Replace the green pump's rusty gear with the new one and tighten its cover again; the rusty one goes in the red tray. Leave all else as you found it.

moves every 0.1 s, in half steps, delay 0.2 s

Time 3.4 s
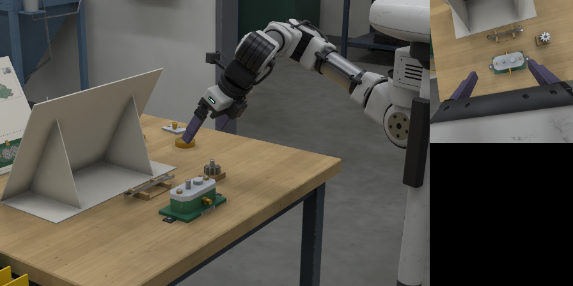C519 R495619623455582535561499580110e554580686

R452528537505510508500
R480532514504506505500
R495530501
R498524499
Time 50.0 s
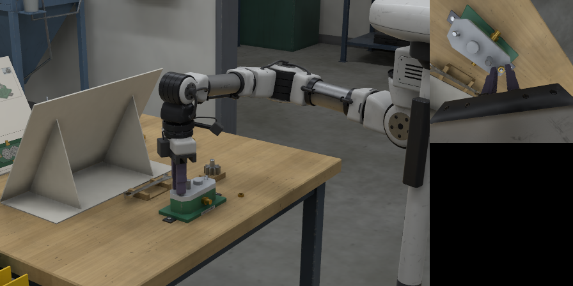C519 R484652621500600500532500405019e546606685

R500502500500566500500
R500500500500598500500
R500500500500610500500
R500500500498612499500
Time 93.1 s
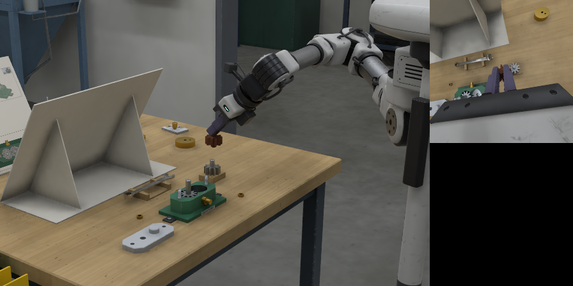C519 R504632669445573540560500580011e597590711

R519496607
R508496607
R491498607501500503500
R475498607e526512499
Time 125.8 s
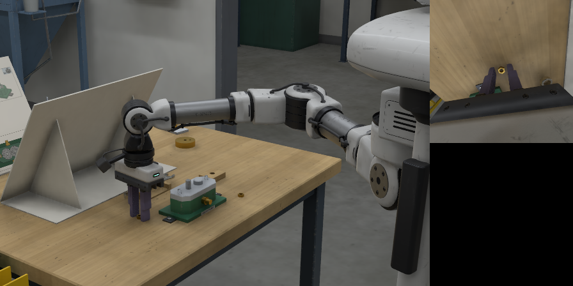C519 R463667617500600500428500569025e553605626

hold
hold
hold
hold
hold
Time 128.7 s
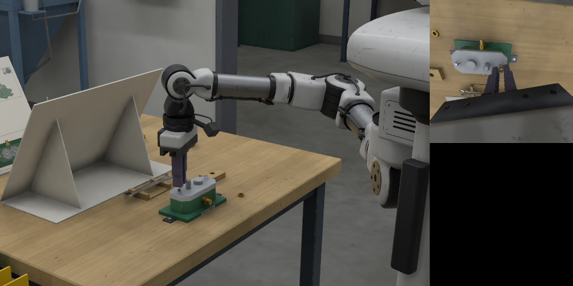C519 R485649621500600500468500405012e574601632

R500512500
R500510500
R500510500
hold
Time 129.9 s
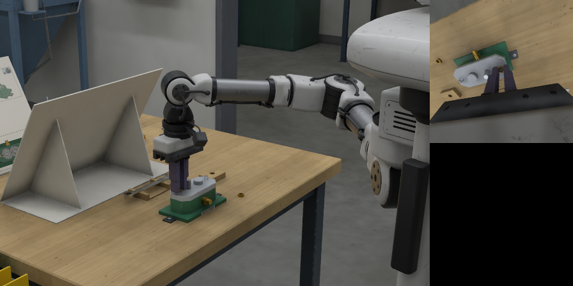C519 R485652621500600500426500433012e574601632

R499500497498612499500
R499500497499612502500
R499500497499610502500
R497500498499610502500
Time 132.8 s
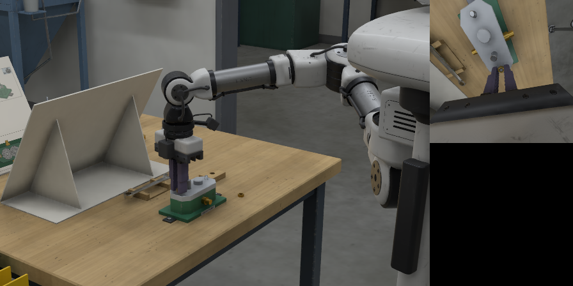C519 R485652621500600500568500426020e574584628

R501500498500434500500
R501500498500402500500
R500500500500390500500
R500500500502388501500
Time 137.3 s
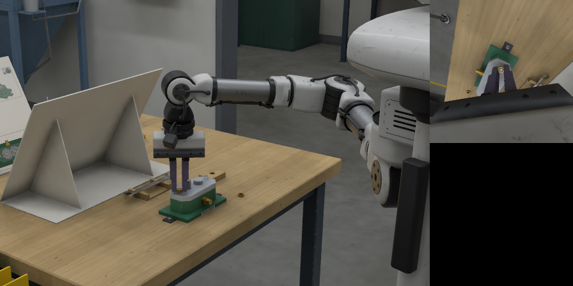C519 R485652621500600500400500504012e574602632

R498502496499612502500
R497502498497612501500
R497502498499612502500
R497502498499612502500
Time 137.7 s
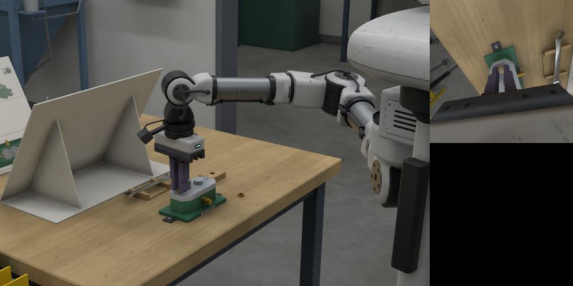C519 R485652621501600501434500575012e574599632

R497502498499612502500
R497502498499612502500e501492498
R496502500499612502500
R496502500499612502500
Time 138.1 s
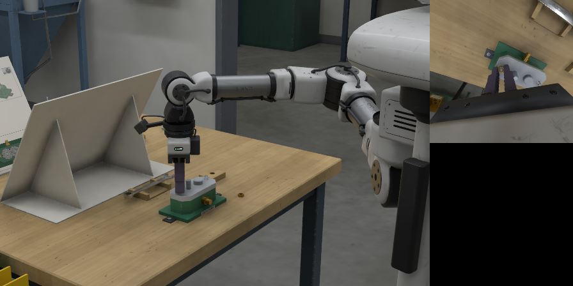C519 R486652621501600500508500600012e575596631

R496502500500612500500
R496502500500612500500
R496502500499612502500
R496502500499612502500
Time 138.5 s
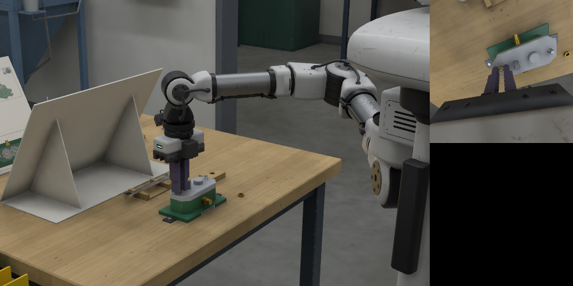C519 R485652621501600500577499563012e575593630

R497502501500614500500e500484496
R497502501500614500500
R497502501500612500500
R497502501500612500500
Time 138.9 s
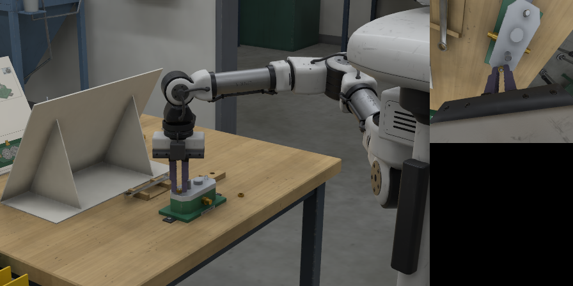C519 R485652621501600500599499488012e575589629

R498502499500588500500
R500502500500544500500
hold
hold
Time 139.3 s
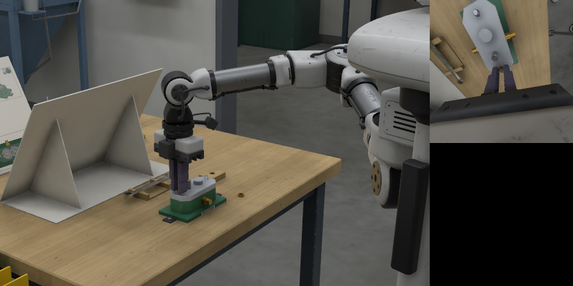C519 R485652621500600500569500428012e574584628

R500502500500500500510
R500502500500500500507
hold
hold
R500500500500492500500
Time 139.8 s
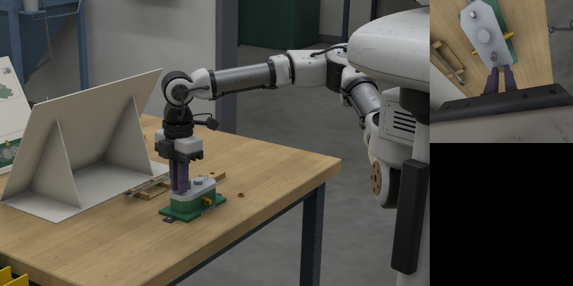C519 R485652621500600500568500426021e574584628

R500500500500456500500
R500500500500414500500
R500500500500394500500
R499500502500390500500
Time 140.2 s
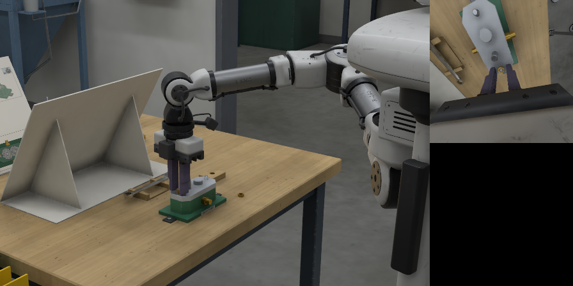C519 R485652621500600500576500436019e574585628

R499498502502388501500
R500500500501388503500
R500500500500390500500
R500500500500390500500
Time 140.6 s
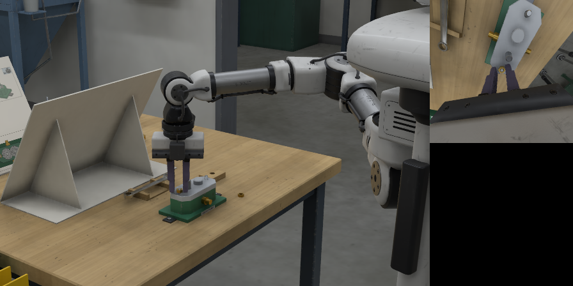C519 R485652621500600500600500509019e574589629

R500500500500388500500
R502500501502388501500
R500500500502390501500
R500500500500390500500e500522504
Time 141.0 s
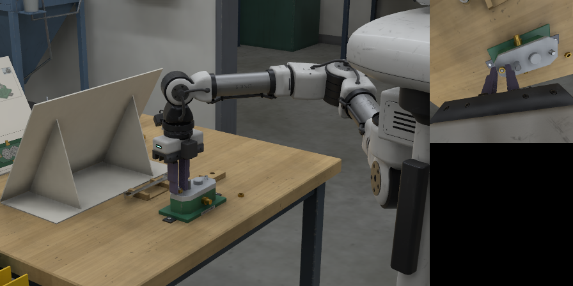C519 R485652621500600500563500578019e575593630

R500500500500388500500
R498502499500388500500
R500502500502390501500
R500500500502390501500
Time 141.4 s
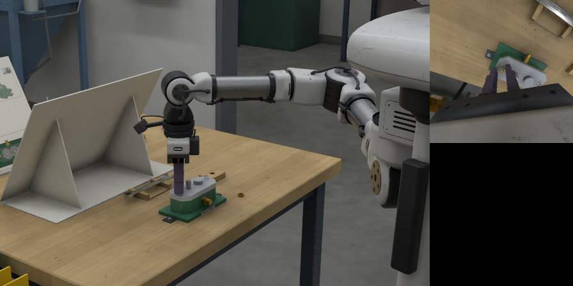C519 R485652621500600500487500599019e575597631

R500498500500388500500
R500500500500388500500
R500502500500390500500
R500500500502390501500
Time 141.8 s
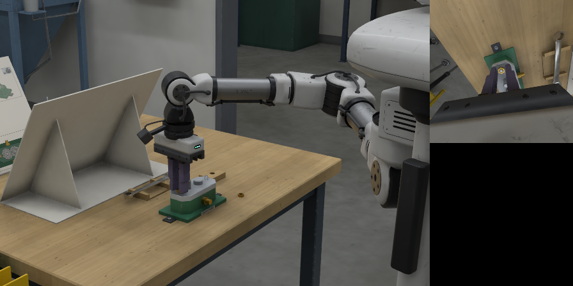C519 R485652621500600500420500560019e574600632

R500498500502388501500
R500500500500388500500
R500500500500388500500
R500500500500390500500
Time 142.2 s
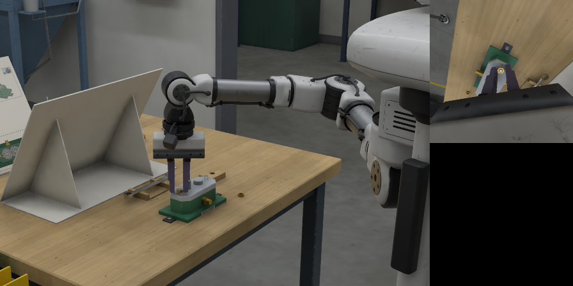C519 R485652621500600500401500483019e574602632

R500500500502390501500
R500500500502396501500
R500500500503432499500
hold
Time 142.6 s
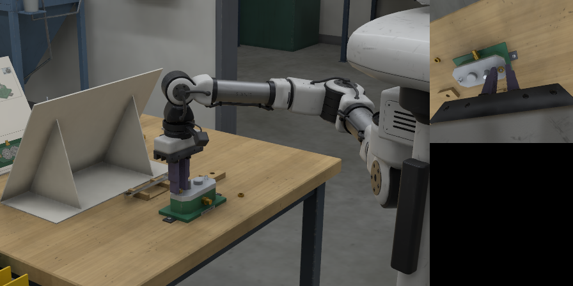C519 R485652621500600500443499418019e574604632

R500500500500496500500
R500500500498500499481
hold
hold
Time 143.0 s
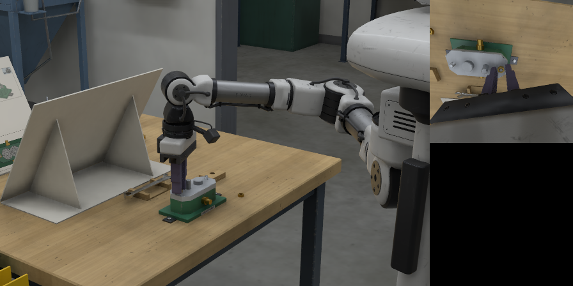C519 R485652621500600500471500404019e574604632

hold
hold
hold
hold
hold
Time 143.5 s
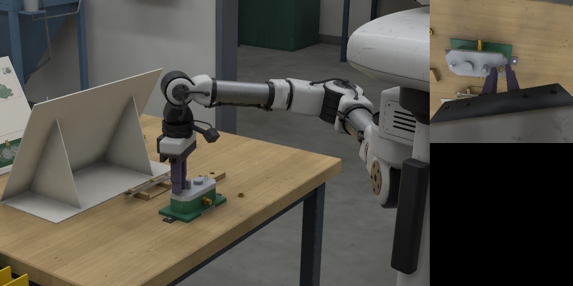C519 R485652621500600500471500404019e574604632

R500500500500508500500
R500500500500546500500
R500500500500586500500e500500500
R499500497500606500500
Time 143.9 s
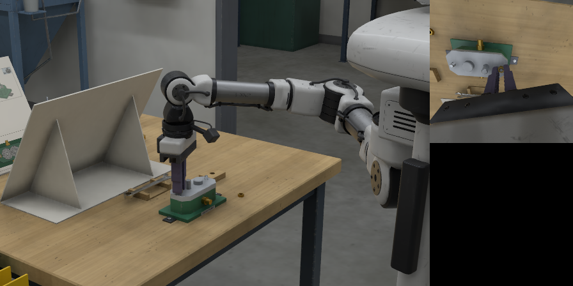C519 R485652621500600500469500405012e574604632

R499500497500610500500
R499500497499610502500
R499500497499610502500
R499500497497610501500
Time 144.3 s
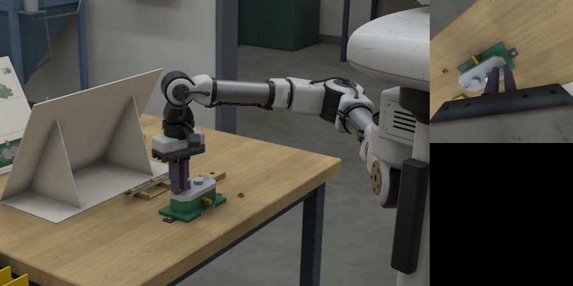C519 R485652621500600500415501447012e574603632

R499500497497612501500
R498500496497612501500
R498500496499610502500e498494499
R497500498499610502500
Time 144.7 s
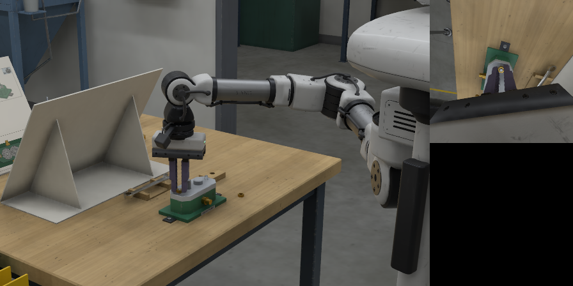C519 R485652621500600500403500525012e574601632

R497500498499612502500
R497500498499612502500
R497500498499610502500
R497500498499610502500
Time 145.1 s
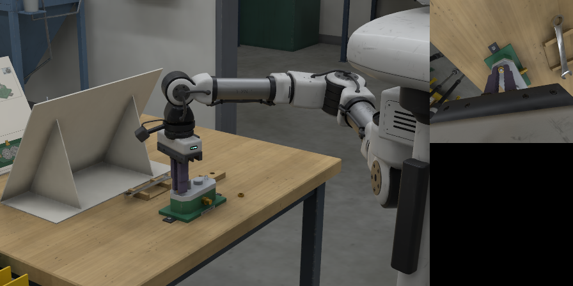C519 R485652621500600500451500587012e574599631

R497500498499612502500
R496500500499612502500e501490498
R496500500499610502500
R496502500499610502500
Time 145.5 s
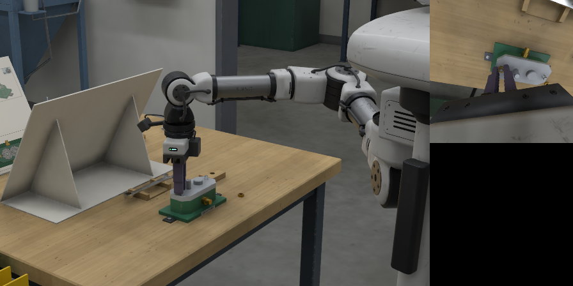C519 R485652621500600500528500596012e575595631

R496502500500612500500
R496502500500612500500
R497502501499612502500
R497502501499610502500
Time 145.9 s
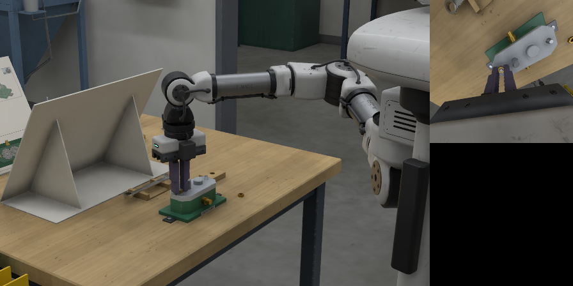C519 R485652621501600500589499546012e575592630

R497502501500610500500
R497502501500612500500e499482495
R498502499499604502500
R498502499499566502500
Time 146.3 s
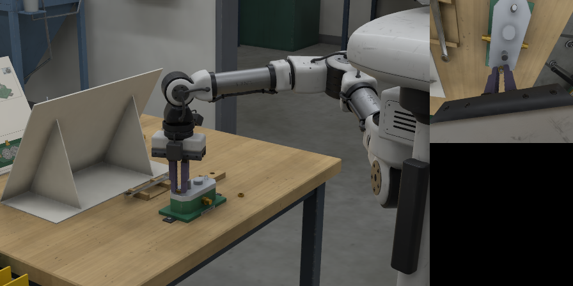C519 R485652621500600500595500468012e574587629

R498502499500526500500
hold
hold
R500502500500498500510
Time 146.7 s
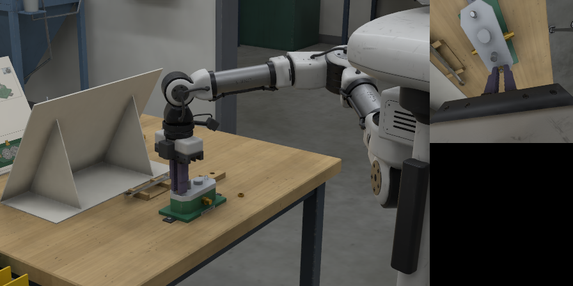C519 R485652621500600500568500426012e574585628

R500502500499498502507
hold
R498502499500500500500
R500500500500492500500
R500498500500456500500
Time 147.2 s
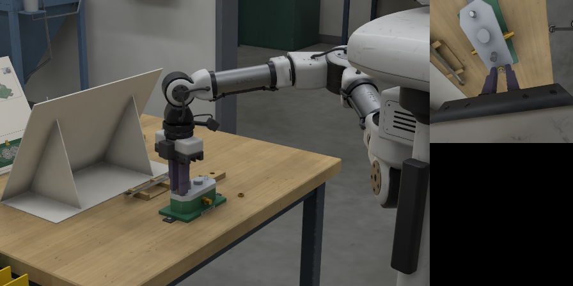C519 R485653621500600500568500427019e575585628

R502500501500416500500
R499502502500394500500
R499500502500388500500
R500498500502388501500
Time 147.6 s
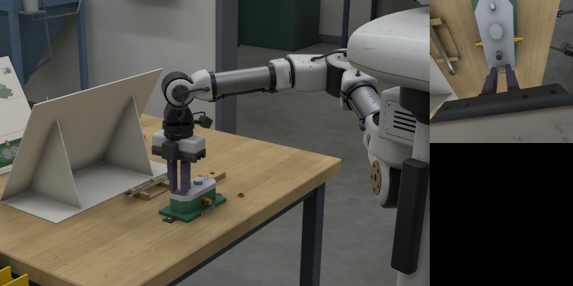C519 R485653621500600500591500459019e575587629

R500500500502388501500
R500500500500390500500
R500500500500390500500
R500500500502388501500
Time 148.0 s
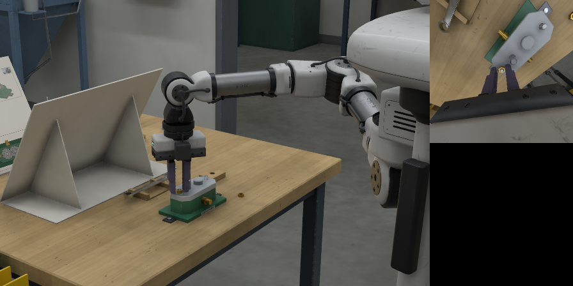C519 R485652621500600500592500538019e575591630

R500500500502388501500
R500500500500390500500
R500500500500390500500
R500500500500388500500
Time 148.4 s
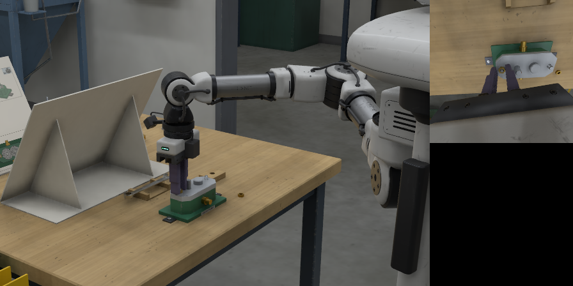C519 R485652621500600500537500593019e575595631

R500500500502388501500
R500500500502390501500
R500502500500390500500
R500500500500388500500e496520502
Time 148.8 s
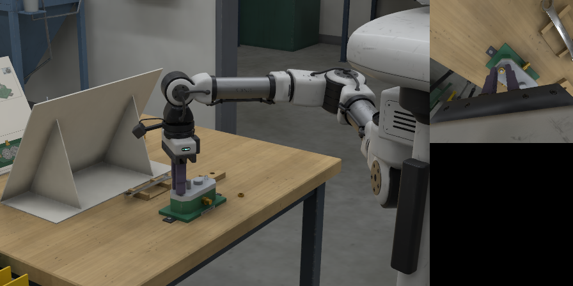C519 R485652621500600500458500591019e574598631

R500500500500388500500
R500500500500388500500
R500500500500390500500
R500500500502390501500
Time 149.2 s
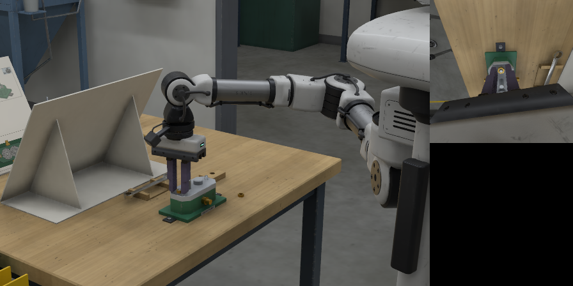C519 R485653621500600500406500533019e574601632

R500500500502388501500
R500500500500388500500
R500500500500390500500
R500500500502390501500
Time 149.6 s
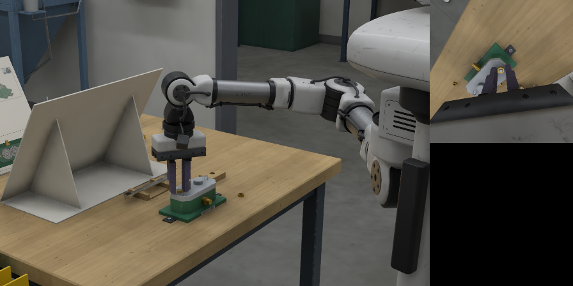C519 R485652621500600500411500455019e574603632

R500500500502396501500
R500500500500434500500
R500500500500474500500
hold
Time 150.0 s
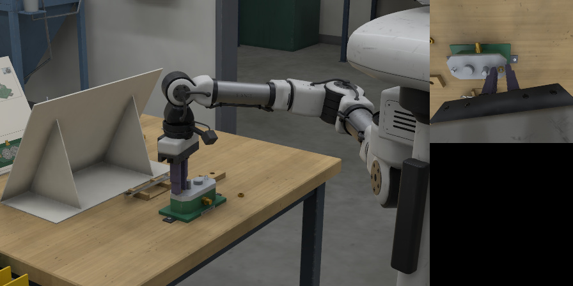C519 R485652621500600500466500406019e574605632

R500500500500500500481
hold
hold
hold
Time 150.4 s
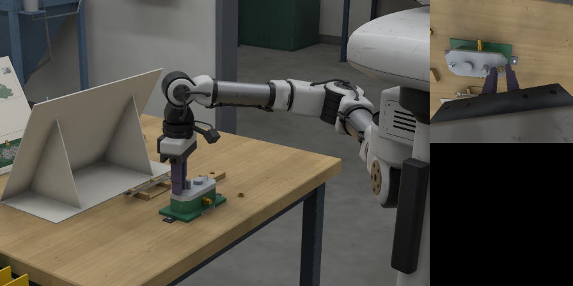C519 R485652621500600500470500404017e574605632

R500500500500508500500
R500500500500544500500
R501500498500586500500
R499500497498606499500e500500500
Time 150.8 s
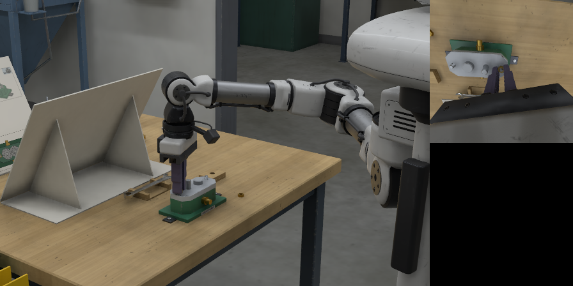C519 R485652621500600500465500406012e574605632

R499500497498610499500
R499500497498610499500
R499500497498612499500
R499500497497612501500
